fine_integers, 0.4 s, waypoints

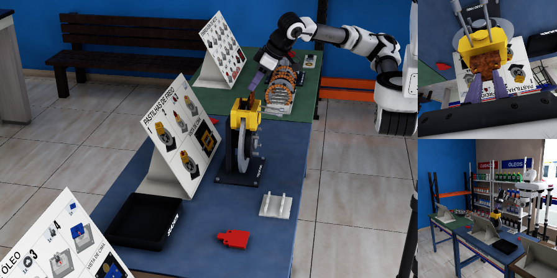R 673 -122 321, 49 5 -87, -8 100 2, 22. Base. Camera 312 1383 943, 28 -84 -47, -95 -31 -2
67314,-12167,32118,-981,26238,488,2164,0,0,0

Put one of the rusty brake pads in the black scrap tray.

70420,-7606,37801,2056,27040,-270,0,-13,-19,-1
